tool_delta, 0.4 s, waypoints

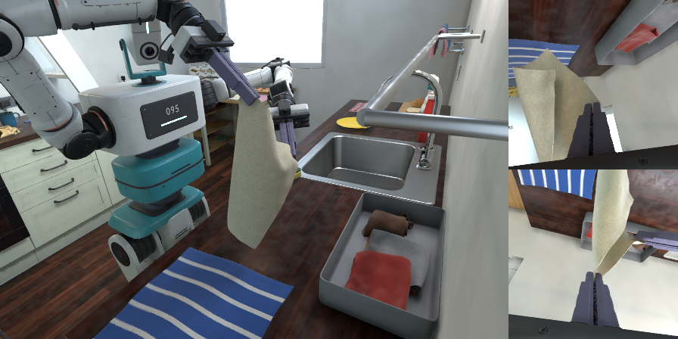R -14 128 588, 62 70 -37, 46 6 89, 2. L 71 291 664, 0 40 -92, 100 -7 -3, 2. Base. Camera 1444, -3 44 90, 100 6 0

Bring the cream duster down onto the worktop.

R532498501458490462498 L505497451502514513498 B500500500
